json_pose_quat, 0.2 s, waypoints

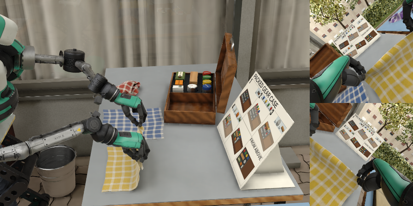R 606 -278 944, 26 5 -96, 95 15 26, 0, tips 16 40 122, 24 52 124, 6 51 124, -10 43 56, -22 42 51. L 604 -41 943, 25 -4 -97, -95 16 -25, 0, tips 15 -43 123, 23 -55 125, 6 -55 124, -10 -43 56, -22 -42 51. Base. Camera 621 -1340 1702, 4 89 -46, 100 -6 -3
{"right": {"position": [0.606, -0.278, 0.944], "rotation": [0.084, 0.643, 0.754, 0.104], "gripper": 0.000, "thumb": [0.016, 0.040, 0.122], "index": [0.024, 0.052, 0.124], "middle": [0.006, 0.051, 0.124], "ring": [-0.010, 0.043, 0.056], "little": [-0.022, 0.042, 0.051]}, "left": {"position": [0.604, -0.041, 0.943], "rotation": [0.084, -0.641, 0.757, -0.096], "gripper": 0.000, "thumb": [0.015, -0.043, 0.123], "index": [0.023, -0.055, 0.125], "middle": [0.006, -0.055, 0.124], "ring": [-0.010, -0.043, 0.056], "little": [-0.022, -0.042, 0.051]}, "base": [0.000, 0.000, 0.000]}

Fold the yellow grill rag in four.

{"right": {"position": [0.595, -0.276, 0.937], "rotation": [0.099, 0.638, 0.754, 0.120], "thumb": [0.017, 0.050, 0.119], "index": [0.022, 0.047, 0.123], "middle": [0.005, 0.047, 0.122], "ring": [-0.010, 0.044, 0.056], "little": [-0.021, 0.042, 0.051]}, "left": {"position": [0.593, -0.040, 0.936], "rotation": [0.096, -0.636, 0.758, -0.111], "thumb": [0.017, -0.055, 0.119], "index": [0.022, -0.048, 0.122], "middle": [0.006, -0.049, 0.121]}}
